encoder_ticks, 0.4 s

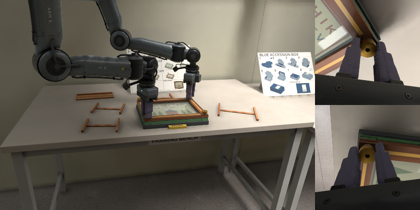R joints -7 6 -38 97 -15 -87 21, 294 -30 66, 0 0 -100, -54 84 0, 26. L joints 12 0 -1 73 -5 -85 -22, 500 233 67, 0 0 -100, 46 89 0, 24. Torso joints 639. Base. Camera 372 -981 485, -3 93 -37, 100 4 3
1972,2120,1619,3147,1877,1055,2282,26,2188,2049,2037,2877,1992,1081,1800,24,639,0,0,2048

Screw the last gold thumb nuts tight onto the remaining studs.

1967,2116,1568,3146,2167,1055,2632,0,2207,2088,2044,2851,1702,1098,1485,0,639,0,0,2048
